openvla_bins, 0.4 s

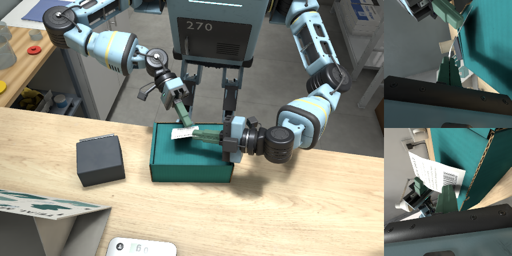R -14 -16 870, 45 87 -19, -23 32 92, 0. L 14 18 791, -95 -11 29, 1 92 39, 0. Base. Camera 765, 3 -65 -76

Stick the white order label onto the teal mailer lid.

128 140 135 128 128 128 0 127 124 132 128 128 128 0 128 128 128
